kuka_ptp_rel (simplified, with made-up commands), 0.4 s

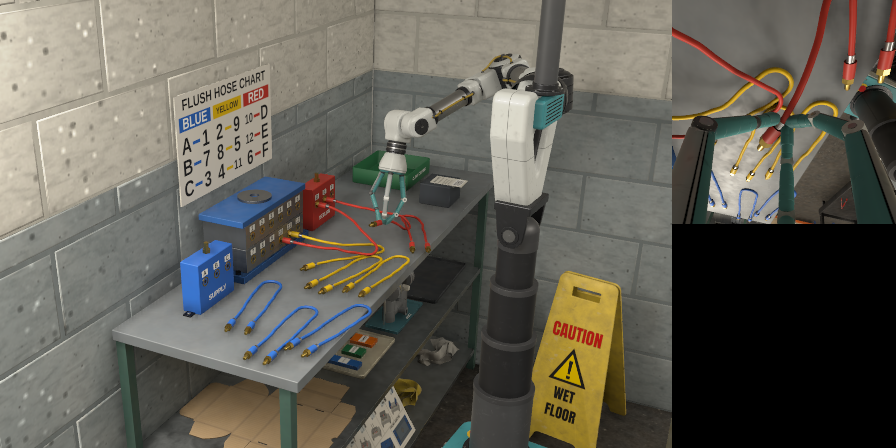R joints 85 56 -109 122 83 -56 -108, 469 -146 102, -1 31 -95, -99 13 5, 4, tips 0 -12 198, 5 5 198, -2 6 196. Torso joints 498. Base. Camera -649 1847 1027, 50 -78 -38, -84 -54 1

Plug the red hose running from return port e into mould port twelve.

PTP_REL {A1 -1.99, A2 -7.37, A3 2.85, A4 -5.50, A5 -9.21, A6 -1.41, A7 33.77}
GRIP(58.7)
SET_thumb({thumb_x 0.0, thumb_y 7.1, thumb_z -5.1})
SET_index({index_x -8.0, index_y -5.0, index_z -8.0})
SET_middle({middle_x 8.1, middle_y -5.0, middle_z -7.1})
